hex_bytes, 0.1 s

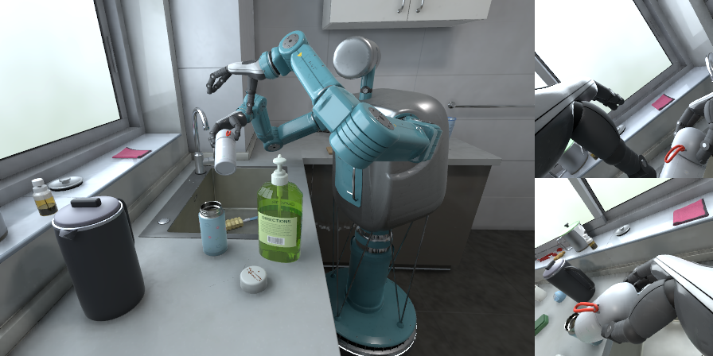R -137 224 848, 8 40 -91, -97 23 2, 54, tips 15 13 124, 21 82 125, 3 82 125. L -103 91 777, -44 86 25, 86 49 -17, 96, tips 15 12 123, 21 -104 125, 4 -107 125. Base. Camera 695, -1 39 92, 100 1 0

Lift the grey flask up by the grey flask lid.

8A178979E7788FD8FD96E8008008008008008008008008008007F580C800800800000800800800800800800800800800800800800
